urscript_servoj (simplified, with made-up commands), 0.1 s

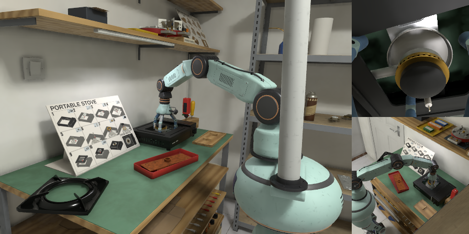R joints 27 62 49 3 64 -72, 603 -312 73, 0 0 -100, 71 70 0, 134, tips 0 -70 147, 67 39 147, -66 39 146. Torso joints 314. Base. Camera -70 846 443, 45 -87 -22, -88 -47 4
servoj([0.4725, 1.0819, 0.8565, 0.0437, 1.1242, -1.2643])
rq_move(15)
set_thumb([0.000, -0.070, 0.147])
set_index([0.067, 0.039, 0.147])
set_middle([-0.066, 0.039, 0.146])
set_torso([0.314])
set_base([0.000, 0.000, 0.0000])

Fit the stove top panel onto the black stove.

servoj([0.4714, 1.0809, 0.8568, 0.0415, 1.1241, -1.2660])
rq_move(0)
set_thumb([0.000, -0.076, 0.145])
set_index([0.081, 0.046, 0.139])
set_middle([-0.078, 0.048, 0.139])
set_base([0.000, 0.000, 0.0001])
